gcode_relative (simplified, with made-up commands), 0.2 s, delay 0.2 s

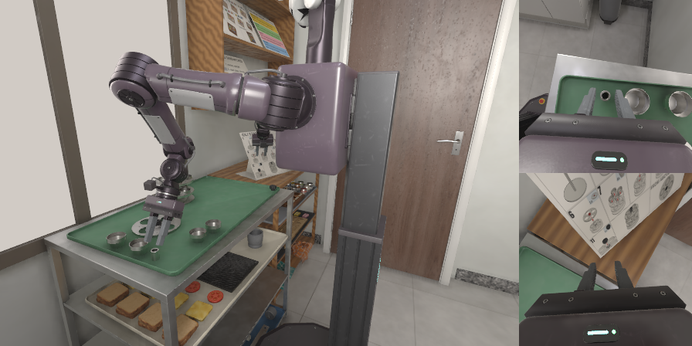R 495 -519 170, 28 -41 -87, -82 -57 0, 34. L 417 300 68, -3 50 -87, 100 6 0, 36. Base. Camera -169 769 464, 45 -85 -27, -88 -47 1

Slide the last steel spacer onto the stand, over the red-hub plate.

T2 G91 G1 X0.4 Y0.1 Z-3.2
